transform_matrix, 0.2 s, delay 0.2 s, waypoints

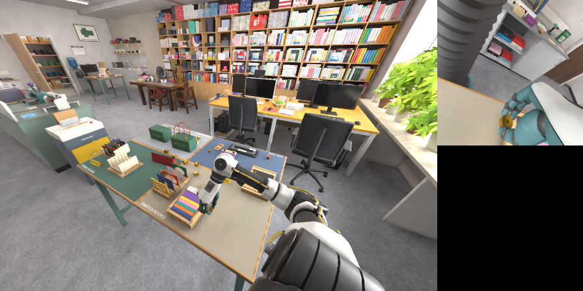R 352 -323 134, 1 0 -100, 0 100 0, 15, tips 16 29 125, 24 58 126, 6 61 125, -10 43 56, -22 42 51. Base. Head -46 32. Camera 53 -70 712, 59 -60 -54, -72 -70 0
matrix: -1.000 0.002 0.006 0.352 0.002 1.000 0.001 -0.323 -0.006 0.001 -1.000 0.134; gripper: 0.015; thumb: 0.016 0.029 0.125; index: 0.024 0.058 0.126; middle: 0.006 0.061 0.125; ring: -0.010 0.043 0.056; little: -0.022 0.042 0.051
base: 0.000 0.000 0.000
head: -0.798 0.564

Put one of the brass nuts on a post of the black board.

matrix: -1.000 0.002 0.005 0.415 0.002 1.000 0.002 -0.345 -0.005 0.002 -1.000 0.124; gripper: 0.001; thumb: 0.017 0.044 0.121; index: 0.022 0.050 0.123; middle: 0.006 0.055 0.123; ring: -0.011 0.042 0.056
head: -0.796 0.564
